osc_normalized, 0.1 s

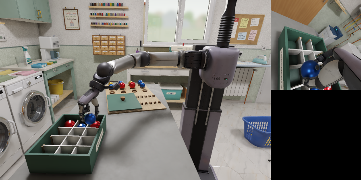R 475 -607 1003, 5 6 -100, 77 -64 0, 28, tips 13 11 105, 13 66 105, 5 37 58, -8 35 51. Base. Camera 973 -347 1315, -93 -14 -34, -15 99 2

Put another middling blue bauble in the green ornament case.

[0.000, 0.000, 0.000, 0.000, 0.000, 0.000, 0.68, 0.000, 0.000, 0.000, 0.000, 0.000, 0.000, 0.000, 0.000, 0.000, 0.000, 0.000, 0.000, 0.000, 0.000, 0.000]
